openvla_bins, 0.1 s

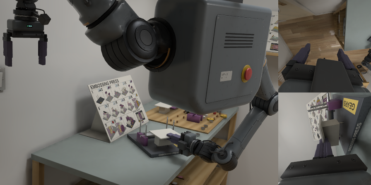R 141 201 1464, -70 -22 68, -8 97 23, 5. L -344 -95 983, -8 97 23, 73 -10 67, 94. Base. Camera 1459, 8 -97 -23

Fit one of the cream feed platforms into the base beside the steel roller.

127 127 129 128 130 128 1 128 128 128 128 128 128 255 128 128 128
